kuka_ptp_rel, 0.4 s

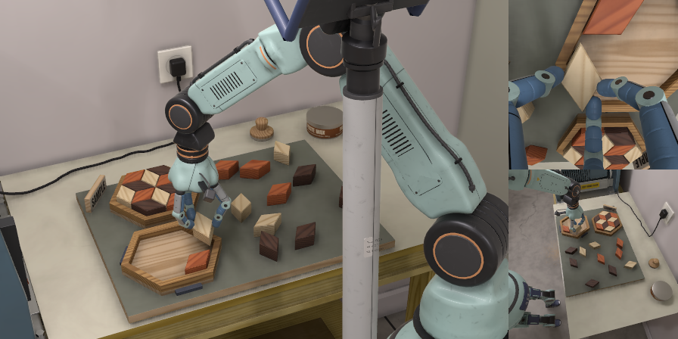R joints -41 32 95 -5 47 -21, 390 356 101, 0 3 -100, 41 91 3, 30, tips 0 -42 146, 11 6 145, -11 7 145. Torso joints 289. Base. Camera -928 630 1111, 80 -24 -55, -30 -96 -1

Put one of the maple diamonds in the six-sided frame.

PTP_REL {A1 3.64, A2 2.31, A3 -3.57, A4 9.38, A5 4.38, A6 -10.25}
GRIP(14.6)
